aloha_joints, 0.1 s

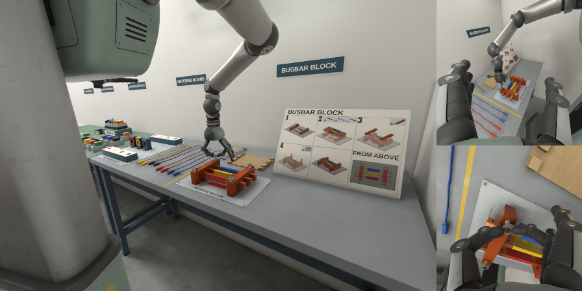R joints 77 21 -112 82 -61 -9 -127, 519 -117 74, 1 0 -100, 13 -99 0, 12, tips 0 -17 128, 23 78 145, 0 12 130, -23 77 145. L joints -11 51 25 127 -68 40 131, 388 193 448, 14 -98 -15, -98 -12 -14, 126, tips 0 76 145, 23 -74 147, 0 -74 147, -23 -74 147. Torso joints 892. Base. Camera -295 -374 387, 92 27 -29, 26 -96 -7
[-0.187, 0.895, 0.445, 2.217, -1.186, 0.695, 2.295, 1.00, 0.000, 0.076, 0.145, 0.023, -0.074, 0.147, 0.000, -0.074, 0.147, -0.023, -0.074, 0.147, 1.345, 0.375, -1.954, 1.432, -1.071, -0.154, -2.209, 0.09, 0.000, -0.017, 0.128, 0.023, 0.078, 0.145, 0.000, 0.012, 0.130, -0.023, 0.077, 0.145, 0.892, 0.000, 0.000, 0.000]

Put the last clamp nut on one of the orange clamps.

[-0.187, 0.895, 0.445, 2.217, -1.186, 0.695, 2.295, 1.00, 0.000, 0.076, 0.145, 0.023, -0.074, 0.147, 0.000, -0.074, 0.147, -0.023, -0.074, 0.147, 1.335, 0.365, -1.958, 1.416, -1.064, -0.158, -2.208, 0.00, 0.000, -0.012, 0.126, 0.023, 0.078, 0.145, 0.000, 0.004, 0.126, -0.023, 0.078, 0.145, 0.891, 0.000, 0.000, 0.000]
